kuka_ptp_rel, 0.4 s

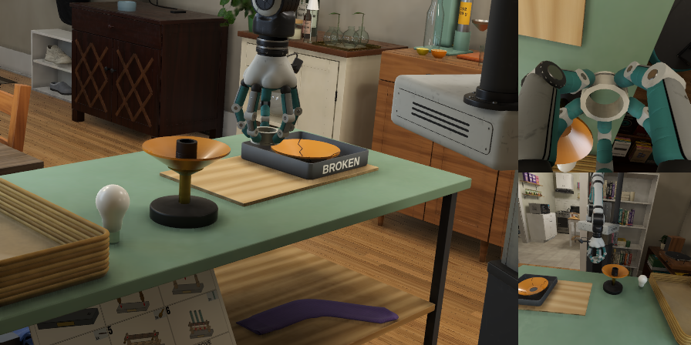R joints -35 33 109 0 37 -127, 476 292 168, 0 0 -100, -95 31 0, 46, tips 0 -31 147, 29 -9 146, 19 25 146, -19 25 147, -30 -9 146. Torso joints 796. Camera -991 922 554, 88 -37 -28, -37 -93 7

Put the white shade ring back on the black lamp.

PTP_REL {A1 -6.82, A2 4.54, A3 -14.03, A4 -0.34, A5 9.54, A6 -25.01}
GRIP(31.4)
SET_index({index_x -0.4, index_y 0.9, index_z -0.2})
SET_middle({middle_x -1.2, middle_y 0.6, middle_z 0.0})
SET_little({little_x 0.8, little_y -1.3, little_z 0.6})
